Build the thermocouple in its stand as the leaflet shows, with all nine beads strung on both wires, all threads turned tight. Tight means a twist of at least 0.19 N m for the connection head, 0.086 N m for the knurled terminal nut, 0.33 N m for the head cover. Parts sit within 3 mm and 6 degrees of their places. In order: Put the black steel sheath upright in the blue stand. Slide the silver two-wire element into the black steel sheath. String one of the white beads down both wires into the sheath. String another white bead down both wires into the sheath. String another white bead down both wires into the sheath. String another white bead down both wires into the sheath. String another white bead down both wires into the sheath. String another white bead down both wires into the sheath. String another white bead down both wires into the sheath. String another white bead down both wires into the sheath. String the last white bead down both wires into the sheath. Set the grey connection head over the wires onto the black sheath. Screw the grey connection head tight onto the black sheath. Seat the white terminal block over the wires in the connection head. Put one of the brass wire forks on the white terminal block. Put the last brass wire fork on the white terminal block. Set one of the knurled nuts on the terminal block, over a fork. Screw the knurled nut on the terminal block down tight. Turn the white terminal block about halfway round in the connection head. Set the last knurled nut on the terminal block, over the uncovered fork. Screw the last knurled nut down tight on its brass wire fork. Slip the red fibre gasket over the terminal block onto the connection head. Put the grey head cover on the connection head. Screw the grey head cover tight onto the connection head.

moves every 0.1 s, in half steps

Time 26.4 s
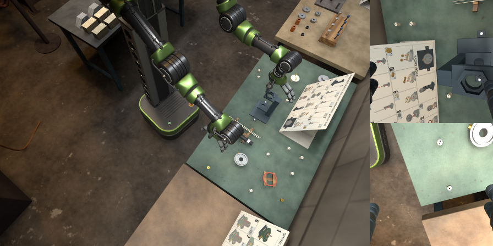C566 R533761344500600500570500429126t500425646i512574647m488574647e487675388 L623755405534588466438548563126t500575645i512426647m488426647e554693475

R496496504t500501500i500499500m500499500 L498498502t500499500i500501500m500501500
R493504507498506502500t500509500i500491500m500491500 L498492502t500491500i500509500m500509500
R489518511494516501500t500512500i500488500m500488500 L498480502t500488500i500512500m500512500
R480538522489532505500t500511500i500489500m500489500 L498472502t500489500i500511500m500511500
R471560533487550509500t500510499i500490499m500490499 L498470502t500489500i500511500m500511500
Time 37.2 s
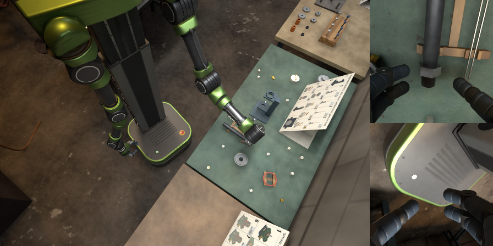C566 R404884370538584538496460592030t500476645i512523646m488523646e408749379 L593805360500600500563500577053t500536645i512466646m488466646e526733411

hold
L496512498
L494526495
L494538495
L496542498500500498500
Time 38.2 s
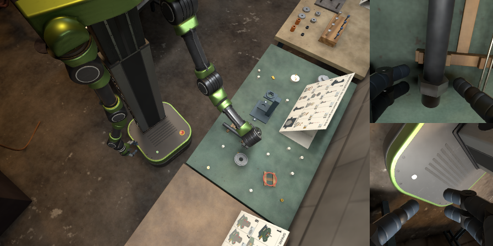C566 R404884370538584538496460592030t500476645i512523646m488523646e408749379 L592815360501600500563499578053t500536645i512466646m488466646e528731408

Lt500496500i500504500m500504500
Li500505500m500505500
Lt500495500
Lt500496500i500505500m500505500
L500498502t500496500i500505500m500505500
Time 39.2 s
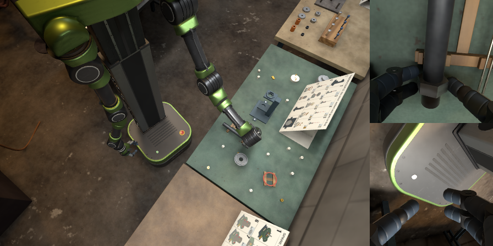C566 R404884370538584538496460592030t500476645i512523646m488523646e408749379 L592816360501600500563499577032t500526645i512477647m488477646e528731408

Lt500501500i500499500m500505500
Li500499500m500501500
Lt500491497i500508498m500506498
Lt500482495i500514496m500512496
Lt500488497i500510497m500508497
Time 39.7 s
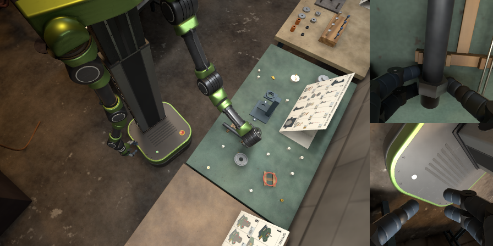C566 R404884370538584538496460592030t500476645i512523646m488523646e408749379 L592816360501600500563499578025t500522644i512478647m488482646e528731408

Lt500488496i500512496m500508497
Lt500486495i500515495m500510496
Lt500485494
Lt500484494i500517494m500511496
Lt500484494m500512496
Lt500484494i500518494
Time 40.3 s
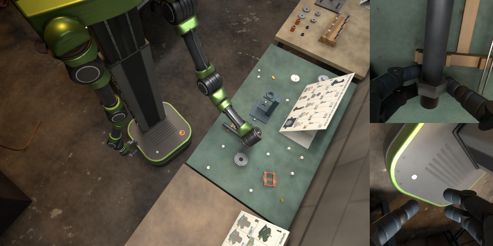C566 R404884370538584538496460592030t500476645i512523646m488523646e408749379 L592816360501600500563499577024t500522644i512478647m488482646e528731408

L498488502495500493500t500483494m500513496
L493470505486500483500i500519494
L487450511475500469500t500482493i500519493m500513495
L480432518468500461500m500514495
L473420526462500454500t500480492i500520492m500515494
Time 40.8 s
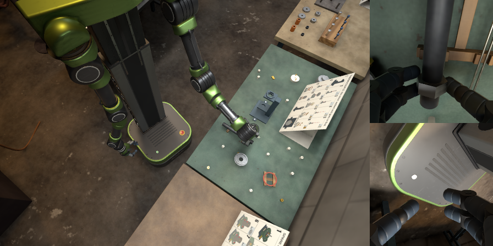C566 R404884370538584538496460592030t500476645i512523646m488523646e408749379 L591810360514598489563499577024t500522644i512478647m488483646e518740419

L465416529458500452500t500478491i500522492m500516494
L459414532459500450500
L454416538461500450500
L448420541460500452500
L443426545460500452500
